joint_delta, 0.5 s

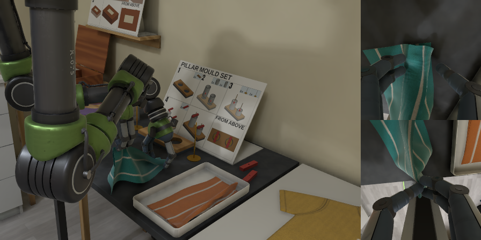R joints -35 -14 124 34 -87 126, 308 14 942, 0 0 -100, 8 -100 0, 0, tips 0 -4 142, 12 7 144, -12 8 144. L joints -19 1 91 32 -75 116, 462 43 829, -1 7 -100, 20 -98 -7, 50, tips 0 34 145, 12 -33 147, -12 -33 146. Torso joints 714. Base. Camera -129 -767 1394, 59 71 -39, 78 -63 5

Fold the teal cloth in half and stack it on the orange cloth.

Rt500507497i500493497m500494497 L499500489500510495501t500499500i500499500m500499500 B500500500
